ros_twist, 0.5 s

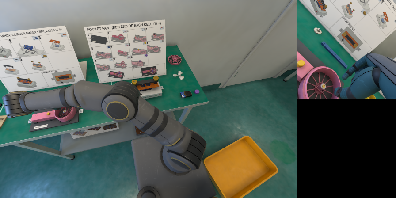R 385 480 91, 0 0 -100, 100 -3 0, 11, tips 12 23 105, 12 56 105, 6 36 62. Base. Camera 7 144 600, 52 -13 -84, -23 -97 0

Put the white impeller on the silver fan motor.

twist: {linear: {x: 0.029, y: -0.150, z: 0.082}, angular: {x: 0.00, y: 0.00, z: -0.03}}
gripper: {position: 0.013}
thumb: {thumb_x: 0.000, thumb_y: -0.002, thumb_z: 0.000}
index: {index_x: 0.000, index_y: 0.002, index_z: 0.000}
middle: {middle_x: 0.000, middle_y: 0.000, middle_z: 0.000}
cmd_vel: {linear: {x: 0.000, y: 0.000}, angular: {z: 0.000}}
